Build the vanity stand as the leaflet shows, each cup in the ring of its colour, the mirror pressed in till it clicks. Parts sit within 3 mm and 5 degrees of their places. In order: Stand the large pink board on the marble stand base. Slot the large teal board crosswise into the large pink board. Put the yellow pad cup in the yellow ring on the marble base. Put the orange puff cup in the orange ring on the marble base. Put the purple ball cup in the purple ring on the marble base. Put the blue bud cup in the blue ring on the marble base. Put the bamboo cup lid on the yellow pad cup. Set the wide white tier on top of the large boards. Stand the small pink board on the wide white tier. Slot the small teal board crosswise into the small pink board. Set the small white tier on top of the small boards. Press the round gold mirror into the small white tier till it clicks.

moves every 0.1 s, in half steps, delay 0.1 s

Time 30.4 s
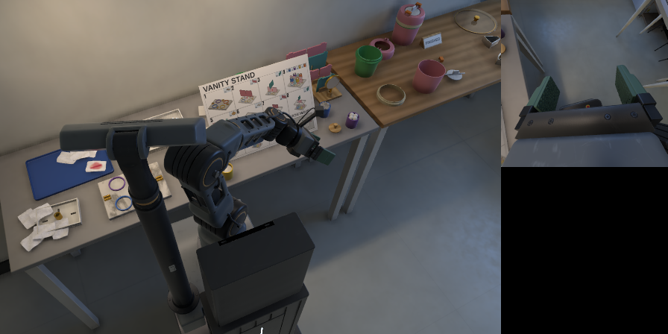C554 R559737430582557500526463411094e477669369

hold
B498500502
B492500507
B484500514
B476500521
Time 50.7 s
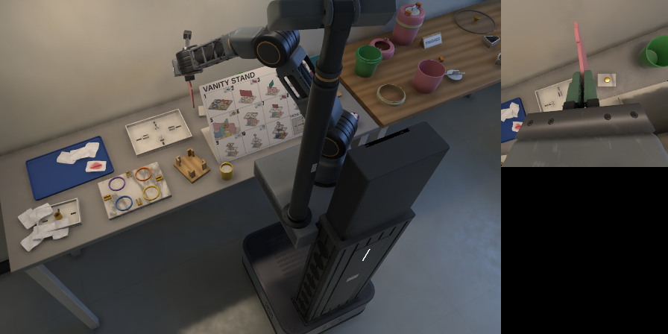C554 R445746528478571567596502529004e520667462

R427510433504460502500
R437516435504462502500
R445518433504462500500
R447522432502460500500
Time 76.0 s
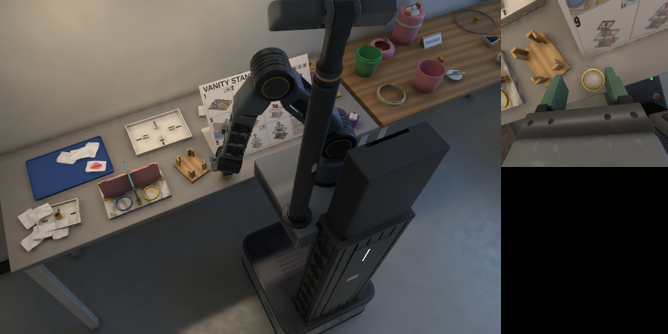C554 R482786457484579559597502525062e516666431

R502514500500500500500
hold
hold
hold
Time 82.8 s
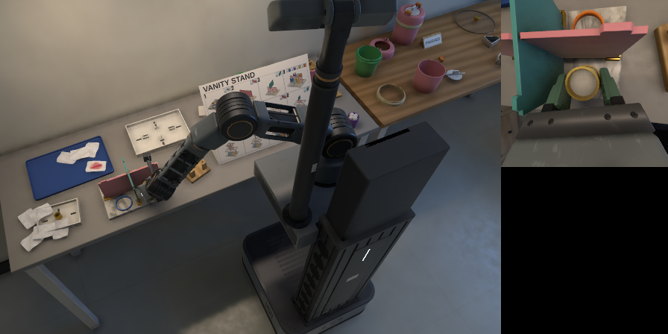C554 R420795434460579546580506559053e496694423

R500498502
R500488502
R500466500
R500442500
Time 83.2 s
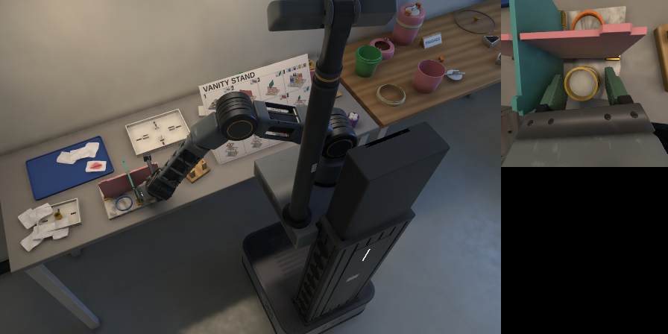C554 R420794435460579546580506559062e496693424

R500422500
R505412507500502498500
R516410520498504496500
R524412537499506494500
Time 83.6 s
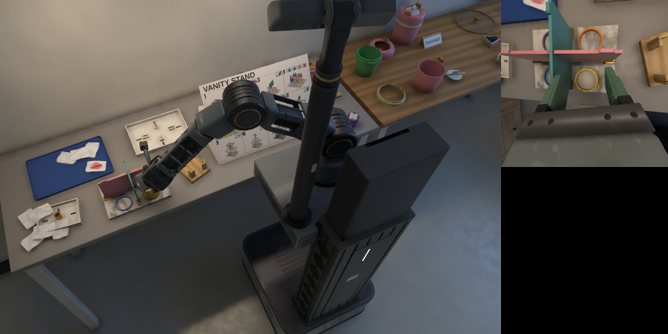C554 R420779435460579546581506559062e502683425

R532416552497508494500
R538420561495510491500
R543424567495512491500
R546430574497514494500
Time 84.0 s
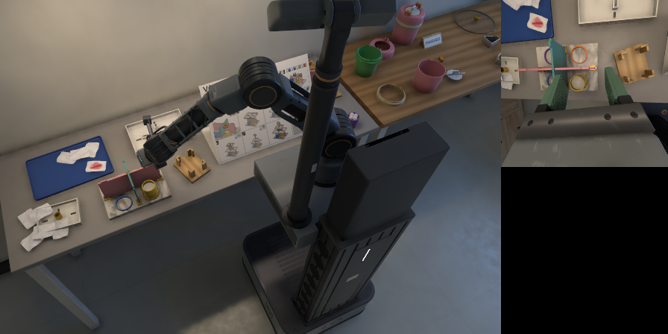C554 R427760445467582546584504554062e512670431

R547438580495514493500
R551442584495516493500
R553448586494516495500
R555452587494518495500
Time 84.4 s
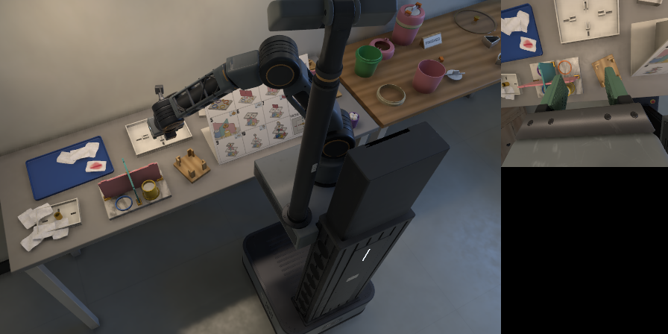C554 R438746462476586546589501545062e523661439

R555458589494518495500
R557462589494518497500
R560466591494520497500
R560470593496520498500
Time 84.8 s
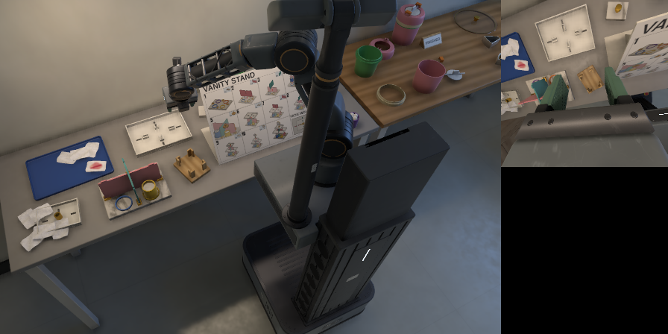C554 R450737481484588544594501533062e532656445

R560476593496520498500
R562482593494520497500
R562490591494520497500
R562496591496522500500
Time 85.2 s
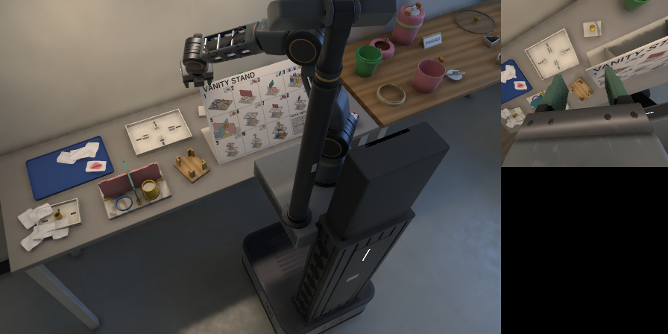C554 R463732501491590542598501519062e539654450

R562504591496522500500
R562512589494522499500
R563522586492522499500
R565530586494522499500
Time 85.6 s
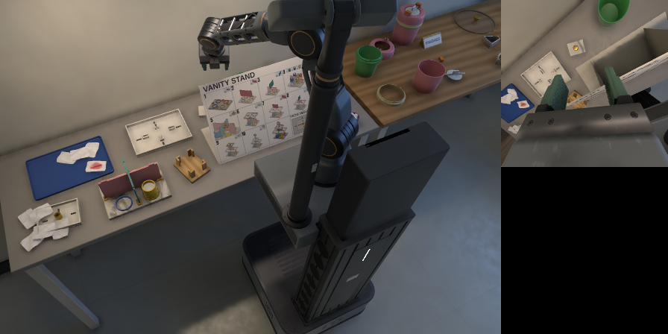C554 R477732521498592539600501503062e541654456

R565538584494522499500
R563544582492522499500
R562548577492522499500
R562552577494522501500
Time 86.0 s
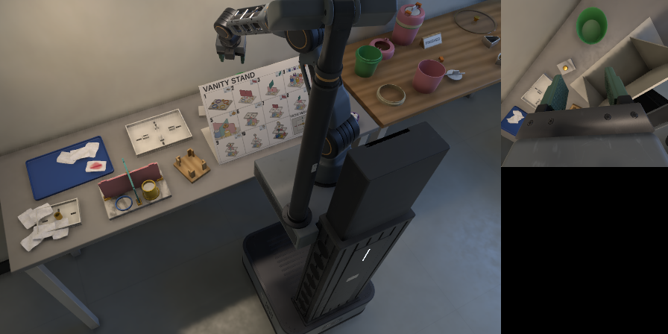C554 R491740539504594533599500486062e540658466

R560556573494520501500
R558560571494520501500
R559564569492520501500
R559566569492520503500
